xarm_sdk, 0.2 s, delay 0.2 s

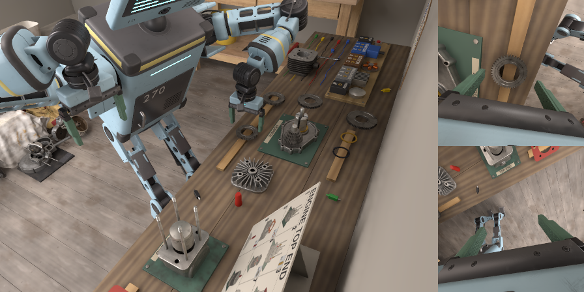R 319 -343 345, 0 0 -100, 0 -100 0, 110. L 342 170 55, 0 1 -100, -98 -22 0, 106. Base. Camera 943 -574 800, -53 52 -67, 73 68 -5
right.set_servo_cartesian([318.6, -343.2, 344.6, -180.0, 0.0, 0.0])
right.set_gripper_position(850)
left.set_servo_cartesian([342.3, 170.5, 54.9, 179.9, 0.4, -77.4])
left.set_gripper_position(817)
base.move(0.0, 0.0, 0.0)

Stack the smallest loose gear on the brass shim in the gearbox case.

left.set_servo_cartesian([346.4, 169.8, 38.1, 179.9, 0.4, -77.4])
base.move(0.1, 0.0, 0.0)
